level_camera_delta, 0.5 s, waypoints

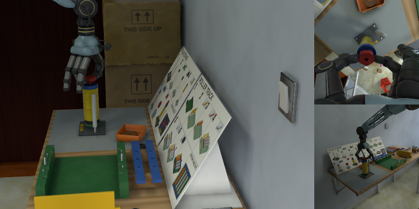R -258 536 1881, 1 100 0, -52 0 -85, 37, tips 0 -32 158, 30 94 176, 0 28 160, -30 95 177. Camera 723, 0 32 95, 100 1 0

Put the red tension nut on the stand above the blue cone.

R498500500501549500508t500496500i500504498m500506499r500504498
